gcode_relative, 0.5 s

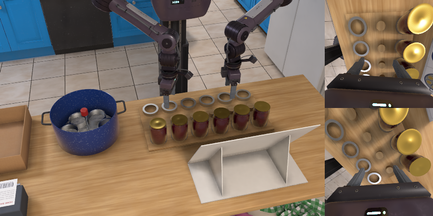R 487 -152 136, 0 0 -100, 88 -48 0, 84. L 487 121 136, 1 0 -100, 99 -13 1, 84. Base. Camera 1648 -399 1115, -74 14 -66, 20 98 -3

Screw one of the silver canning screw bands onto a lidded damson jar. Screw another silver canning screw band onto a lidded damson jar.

T1 G91 G1 X-64.0 Y-62.8 Z-40.2 A0.1 B-0.4 C36.0 S83.9
T2 G91 G1 X-64.1 Y-63.2 Z-40.1 A0.1 B0.2 C48.5 S83.9
